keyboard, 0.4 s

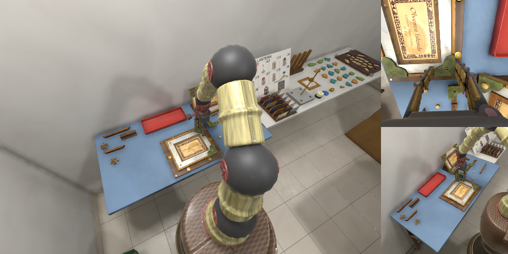R 66 846 584, 0 100 0, -44 0 90, 60. Base. Camera 899, 0 81 58, 100 0 0

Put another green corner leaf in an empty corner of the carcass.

> f4 w1 x9
